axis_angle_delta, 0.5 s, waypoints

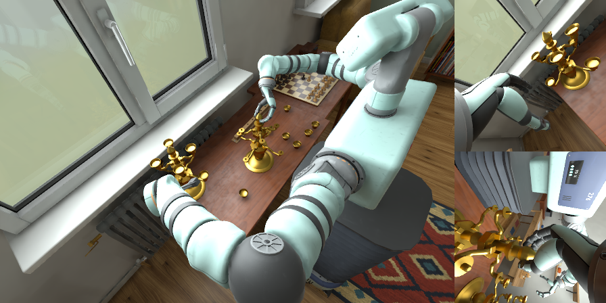R 399 10 296, 22 67 -71, -95 31 0, 25, tips 10 19 105, 23 56 105, 5 57 105. L 414 475 314, 0 -1 -100, -100 0 0, 70, tips 12 2 105, 20 -80 105, 5 -80 105. Base. Camera 37 536 909, 46 -41 -79, -76 -64 -11

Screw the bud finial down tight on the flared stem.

right position: 0.0 -0.1 0.1; rotation: -0.07 0.08 -0.99 0.6; gripper: 4.4; thumb: 0.1 -0.9 -0.1; index: -0.1 1.1 0.0; middle: 0.0 1.2 0.0
left position: 0.0 0.0 0.0; gripper: 7.1; thumb: 0.0 0.1 0.0; index: 0.0 0.0 0.0; middle: 0.0 0.0 0.0
base: 0.0 0.0 0.0
